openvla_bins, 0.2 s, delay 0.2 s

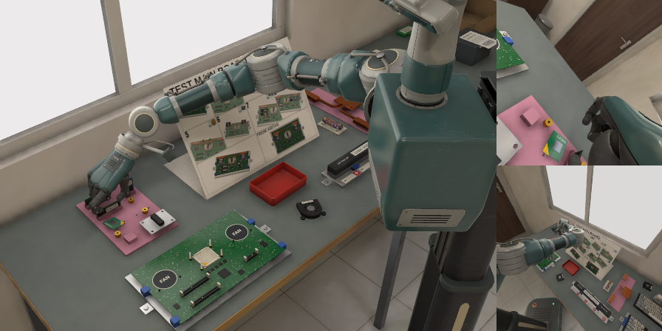R -329 99 1378, -21 77 60, -57 40 -72, 29, tips 16 16 107, 16 78 108, 6 43 74, -10 40 66, -22 39 60. Base. Camera 1802, 0 -78 -63

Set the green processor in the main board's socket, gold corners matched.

128 139 137 128 128 128 79 128 128 128 128 128 128 128 128 128 128 128 128 128 128 128 128 128 128
